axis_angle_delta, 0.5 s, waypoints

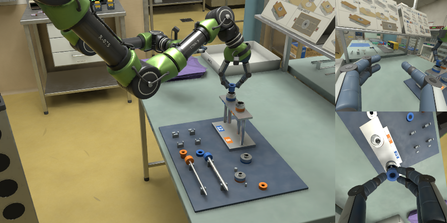R 669 -179 206, -4 3 -100, -79 61 5, 20, tips 0 -17 145, 12 20 146, -12 19 146. L 733 101 242, 72 -70 0, -70 -72 0, 45, tips 0 32 145, 12 -31 146, -12 -31 146. Base. Camera -81 -1025 735, 43 75 -50, 86 -51 -2

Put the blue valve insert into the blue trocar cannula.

right position: 0.0 -0.1 -1.3; gripper: 0.5; thumb: 0.0 1.1 -0.4; index: 0.0 -1.2 -0.4; middle: 0.0 -1.0 -0.3
left position: 0.0 0.0 0.0; rotation: -1.00 0.02 -0.04 0.1; gripper: 4.6; thumb: 0.0 -0.1 0.0; index: 0.0 0.0 0.0; middle: 0.0 0.0 0.0
base: 0.0 0.0 0.0
